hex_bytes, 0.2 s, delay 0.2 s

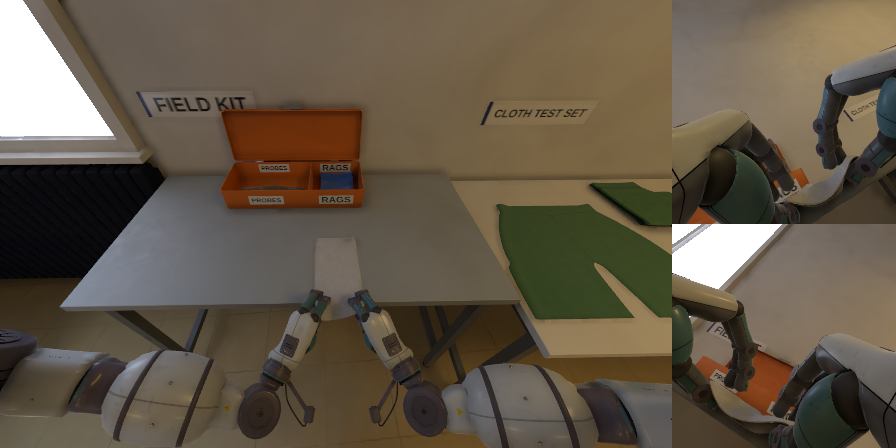R 55 616 301, -38 48 79, -21 -88 43, 10, tips 21 43 153, 30 74 154, 6 74 155. L -37 617 302, 36 47 81, -19 88 -43, 14, tips 21 -41 153, 30 -77 154, 6 -75 154. Base. Head 0 45. Camera 1448, 0 71 71, 100 0 0

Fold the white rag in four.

800800800800800800F7E80C83B7E98007D87F38007EC7F18007F57FA800800800EF18037ED8088008407FC7FD81C808800800800800800
